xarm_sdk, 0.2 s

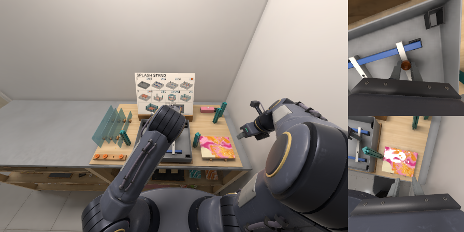R 360 -332 260, 25 6 -97, 26 -97 0, 32. L 523 0 43, 1 0 -100, -39 -92 0, 24. Base. Head 0 47. Camera 52 -1 731, 68 0 -73, 0 -100 0
right.set_servo_cartesian([360.4, -332.1, 260.1, 179.9, -15.0, 15.0])
right.set_gripper_position(247)
left.set_servo_cartesian([523.4, -0.1, 43.3, -179.9, -0.3, -23.0])
left.set_gripper_position(188)
base.move(0.0, 0.0, 0.0)
head.move(0.0, 47.0)

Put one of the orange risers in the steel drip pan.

right.set_servo_cartesian([360.6, -332.2, 260.0, 179.8, -15.0, 15.0])
left.set_servo_cartesian([523.3, 0.2, 41.6, -179.9, -0.3, -23.0])
left.set_gripper_position(281)
base.move(-0.1, 0.0, 0.0)
